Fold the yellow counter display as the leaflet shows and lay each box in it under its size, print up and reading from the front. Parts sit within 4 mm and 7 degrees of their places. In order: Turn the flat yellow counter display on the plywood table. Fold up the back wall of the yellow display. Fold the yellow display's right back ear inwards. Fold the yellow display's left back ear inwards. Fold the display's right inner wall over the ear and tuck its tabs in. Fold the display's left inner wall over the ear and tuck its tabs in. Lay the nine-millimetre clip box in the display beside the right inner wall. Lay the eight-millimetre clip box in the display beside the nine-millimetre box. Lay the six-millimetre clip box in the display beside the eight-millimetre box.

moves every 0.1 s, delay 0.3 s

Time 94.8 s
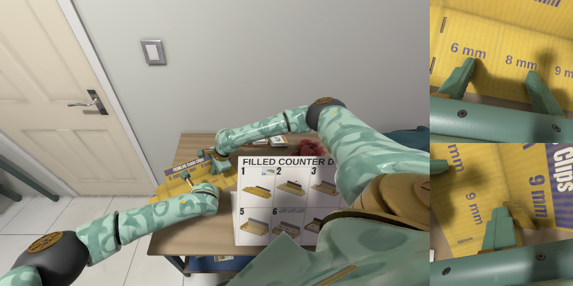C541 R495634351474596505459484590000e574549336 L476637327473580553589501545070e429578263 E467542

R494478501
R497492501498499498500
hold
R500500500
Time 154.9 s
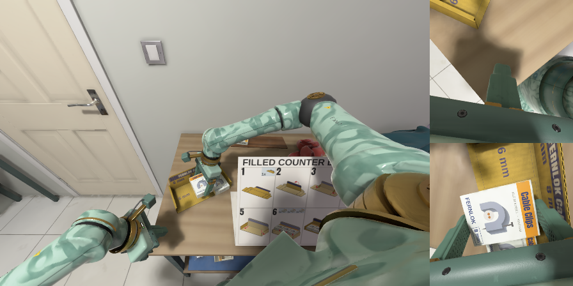C542 R484625329473595485454500589085e567548337 L459626288534589530563502422000e388584222 E467542

R501528501
R501519501
R501510500
hold
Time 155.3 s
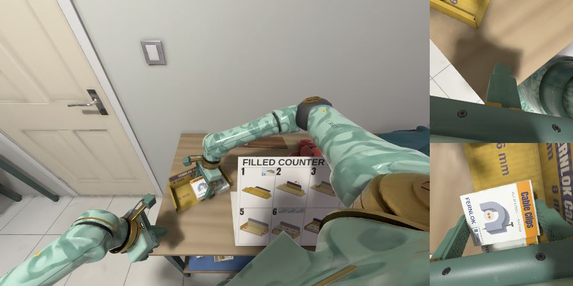C542 R484633330473595485453501588085e565552337 L459626288534589529563502422000e388584222 E467542

hold
R500499499
R500499499500500500507
hold
R500496500
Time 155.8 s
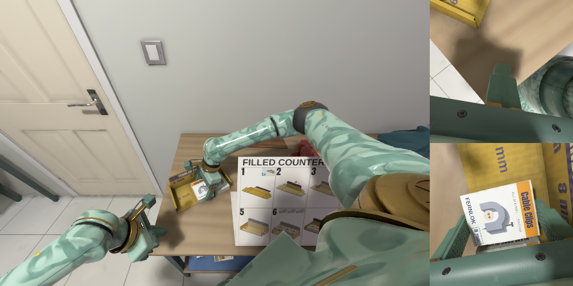C542 R484636330473595485453500588085e565553337 L459626288534589530563502422000e388584222 E467542

R500480500500501500500
R500461500500503500500
R501447500500504500500e511470501
R501444501500505500500e511468500 L503500501500501500500
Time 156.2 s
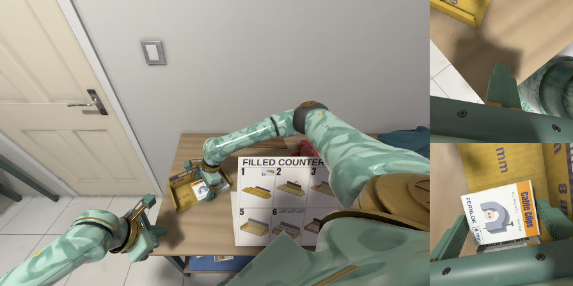C542 R484635330473595485453501588092e565552337 L459626288534589530563502422000e388584222 E467542

R504455505500507500500 L514504511502503499500
R509470511500510499500 L527508522504504498500
R518485522500516499500 L538511532505506498500
R527493533499523499500 L545512538506507497500
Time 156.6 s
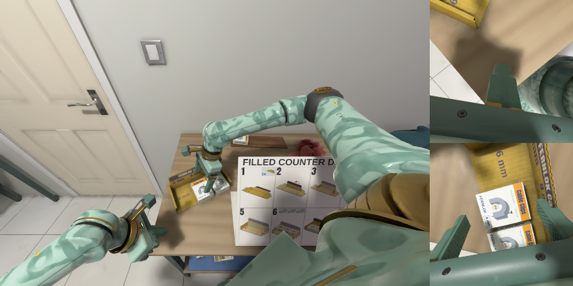C542 R485614330471595487459500591092e570540337 L460626289534589529562502422000e390585224 E467542

R536498544499531498500 L548513540507507497500
R543498552500537498500 L547513538507506497500
R546498557501540498500 L541511534505504497500
R547498557500541497500 L532509529503502498500
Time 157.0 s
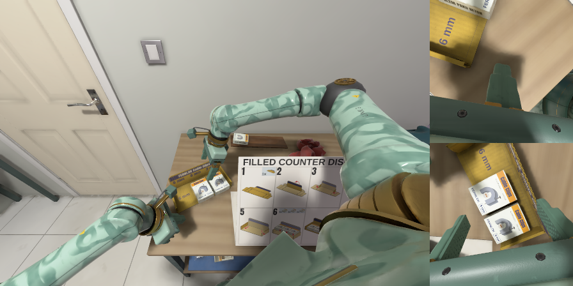C542 R493608341470595494485501599092e580538333 L476630302541586532555505417000e404591236 E467542

R544499557499542497500e512496493 L516506521
R539499556499542498500e503495498 L502502514
R532499554500541498500e493495504 L495500510
R527500553500542498500 L495500509
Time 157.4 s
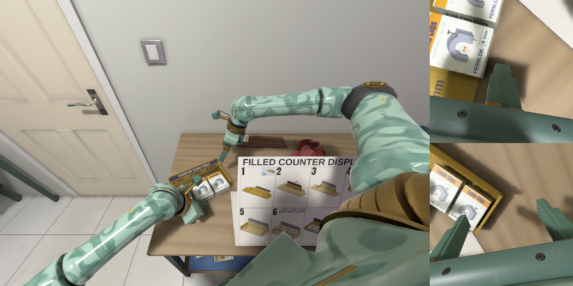C542 R509607361474596508534501594092e588538329 L490634315545583534551508414000e415593244 E467542

R523501552499542498500 L496499508
R521502550499541498500 L497499506
R519502549499541498500
R518502546499539498500 L501500499
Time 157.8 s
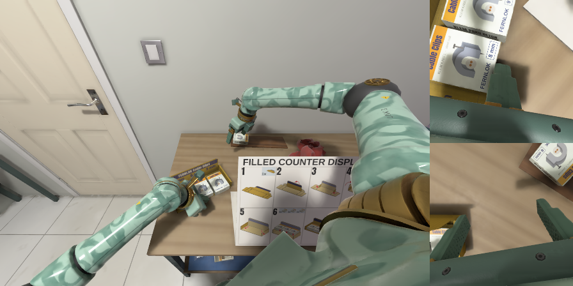C542 R524607384484597519581502558092e587536330 L490635320545582535551509414000e417592246 E467542

R514504537499531499500 L511500493
R510508527500523499500 L522500490
R505520514501513499500 L528499496
R501531506501506500500 L529499505
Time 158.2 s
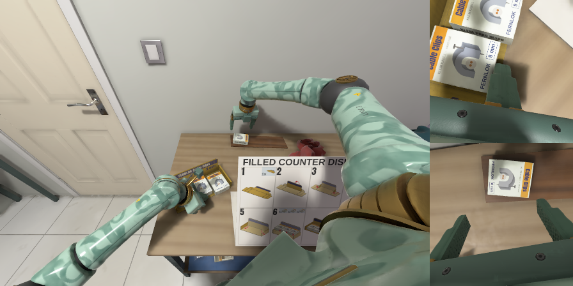C542 R534609406500598520600501498092e571538337 L490635321545582535551509414000e418592247 E467542

R499538502 L531500512
R499537500e487518502 L531500515
R499524499 L521499511
hold
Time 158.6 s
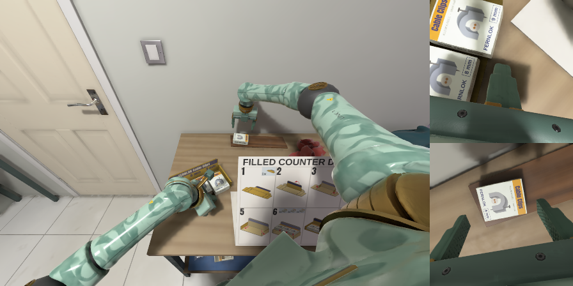C542 R536618412503598520598501480092e563545338 L501635321545582535551509414000e427592251 E467542

L500499500500500500500
hold
hold
R501505500500500500504 L498500504
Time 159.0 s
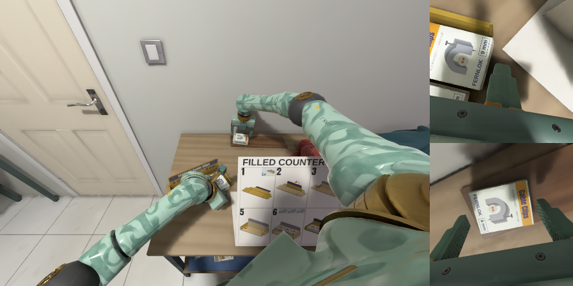C542 R535627412503598520598501481092e561548338 L508635324545582535551509414000e432591253 E467542

R501510500 L495500508
R500512500 L494500510
R500511501 L495500510
R500510500 L496499508
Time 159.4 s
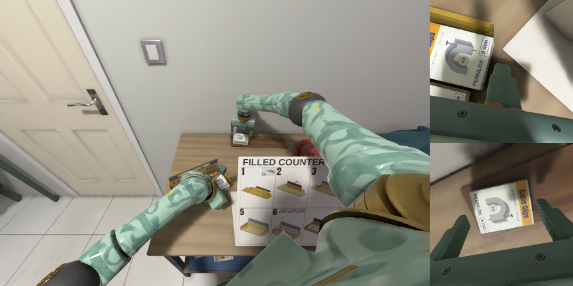C542 R535627412503598520598501481092e561548339 L508635325545582535551509414000e433591254 E467542

R500509500 L497499506
R500509499 L498500503
R500508499
R500505499
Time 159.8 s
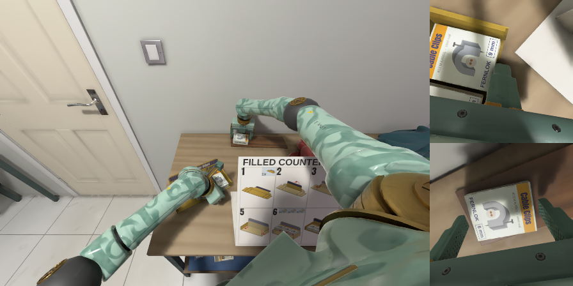C542 R536633412503598520598500481096e558552338 L506635330545582535551509414000e434589256 E467542

hold
hold
hold
R500499500500501500487
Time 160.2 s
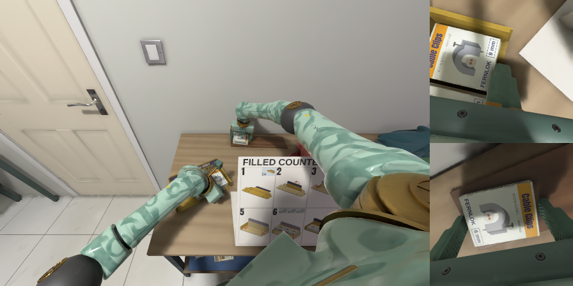C542 R536636412503598520598501481096e557554338 L505635330545582535551509414000e434589256 E467542

hold
hold
hold
R500489499500499500500 L500499500
R500471500500497500500 L499499501
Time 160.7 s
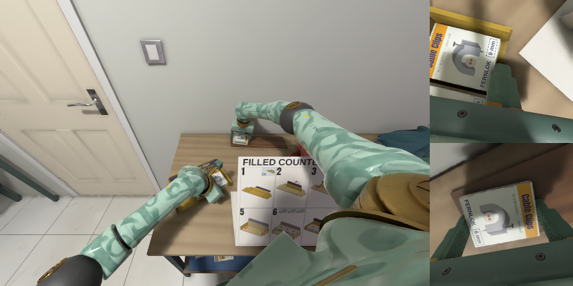C542 R536636412504598520598501480085e556554338 L505635330545582535551509414000e434589256 E467542

R501453500500496500500 L499499501
R501443499500496500500e519467501
R499447496500494500500e518469499 L500499493
R496463491499491500500 L499498482
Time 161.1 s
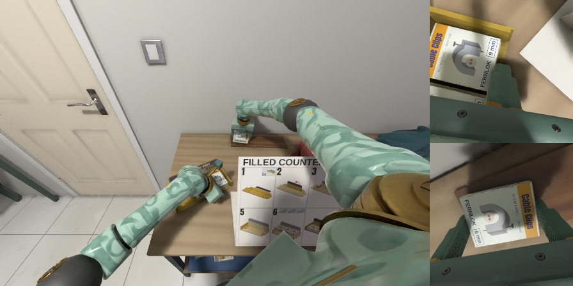C542 R536628412503598520598501483084e561548338 L505635330545582535551509414000e434589256 E467542

R493479482499485500500 L491497474499499501500
R489490472500478500500 L480495472498498501500
R484495462500470500500 L468492469497497501500
R481497453500464500500 L456490464496497502500
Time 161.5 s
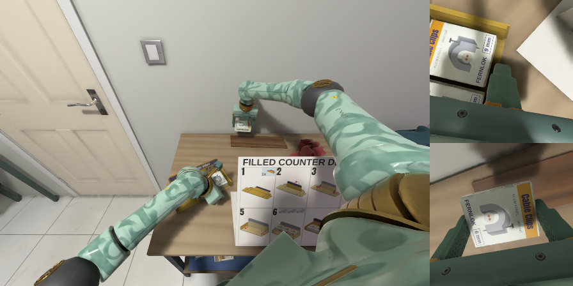C542 R534610410501598520600501493084e570538337 L505635326545582535551509414000e429591253 E467542

R478497448500460500500 L448489459496496503500
R476497445499459500500 L446488457495495502500
R472498444499459500500e514498493 L446488457495495502500
R466499443499459500500 L447488458495496502500
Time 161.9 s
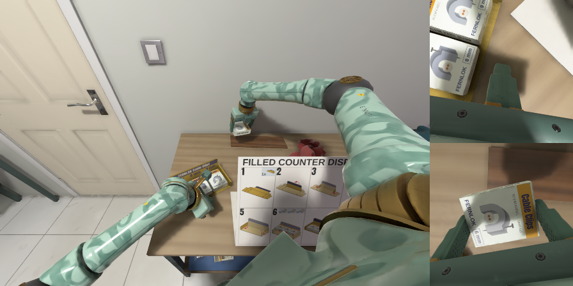C542 R529608396494598520595500530084e580537333 L493632315542584534554507416000e417592246 E467542

R459500443499460500500 L452489461495496502500
R454500445499464500500 L461491468496497502500
R451501447499466501500 L474494479497498502500
R450501448499468501500e466498514 L488497491
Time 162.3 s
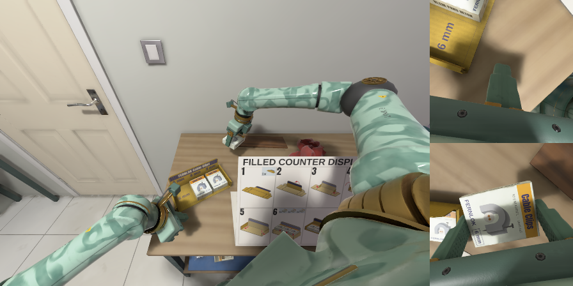C542 R518607374484598514563499578084e587536330 L471627297537587531560504420000e397588231 E467542

R448501448499468500500e459497515
R448501448499468500500e453498514
R450501449499469500500 L500500500
R452501450499470501500
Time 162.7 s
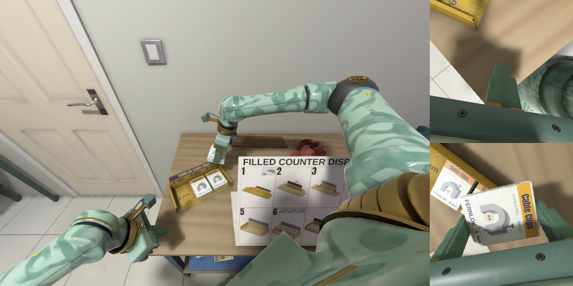C542 R498607352479598504518500598084e578536334 L459625288534589529562502422000e388583222 E467542

R458502457499474501500
R468506468499481501500
R480513479500488501500
R490524489500494500500
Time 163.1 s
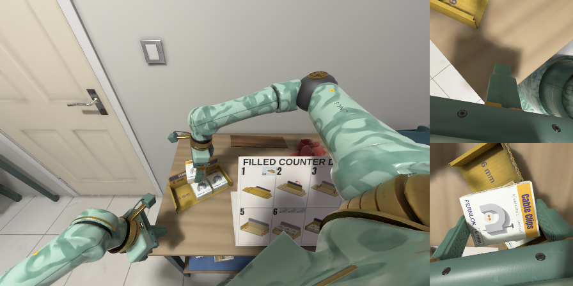C542 R475608328480598493468500595084e553536340 L459625288534589529562502422000e388583223 E467542

R497532496500498500500
R499536499
R500528500
R501514500
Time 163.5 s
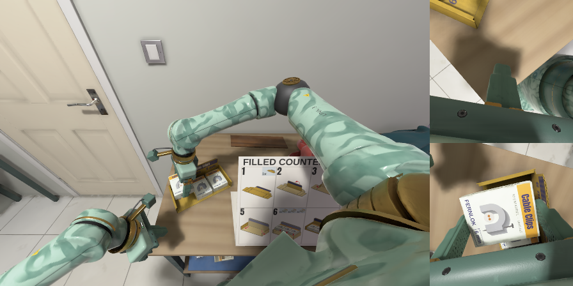C542 R468615321482598490454501589084e545542340 L459625288534589529562502422000e388583223 E467542

hold
hold
R500499499
hold
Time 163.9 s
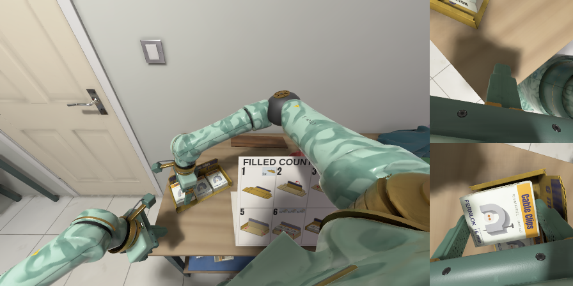C542 R467625321482598490454501589084e545547339 L459625288534589529562502422000e388583222 E467542

R500502499
R501514499
R502525500
R502526500
R501520500
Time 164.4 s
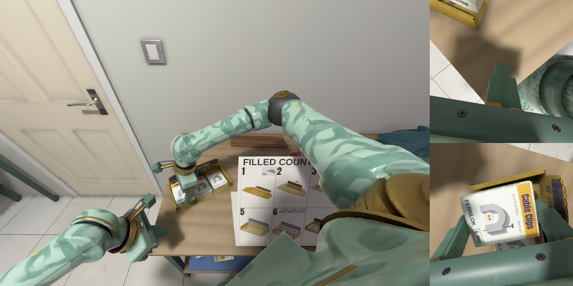C542 R467626321481598490454500589084e544549339 L459625288534589529562502422000e388583223 E467542

R501511499
hold
hold
hold
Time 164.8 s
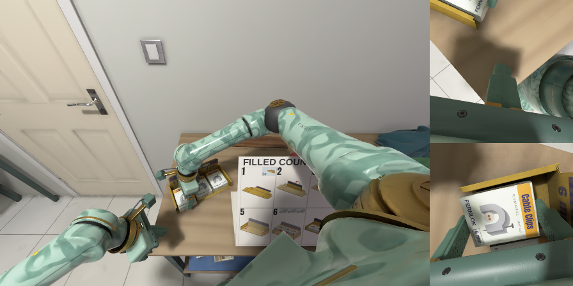C542 R468635321482598490454500589084e544554338 L459625288534589529562502422000e388583222 E467542

R500499500500500500507
hold
hold
hold
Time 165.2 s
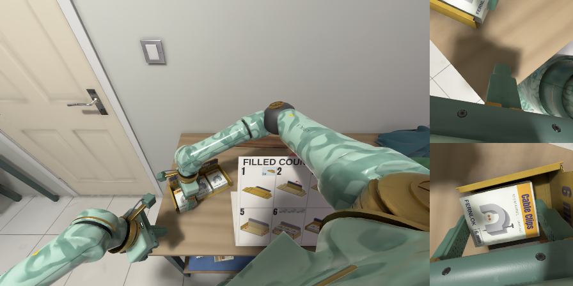C542 R468636321482598490454500589092e544554338 L459625288534589529562502422000e388583223 E467542

R500490499
R500472500e503480503
R500455501
R500444501
R501444505500502500500 L505503506502501499500
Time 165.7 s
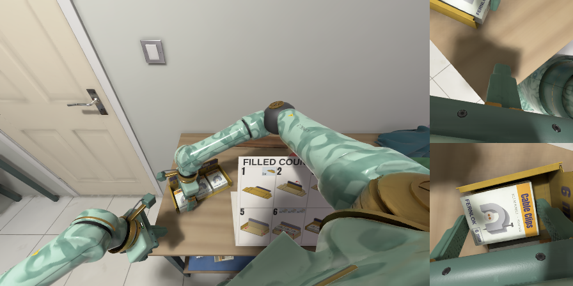C542 R468634320482598490454500589091e544553338 L459625288534589529562502422000e388583222 E467542

R501449513500506500500 L513509517505505498500
R502457525500511500500 L522515528507508497500
R503461538500517499500 L528519536509510496500
R504463547500521500500 L529519536508508496500
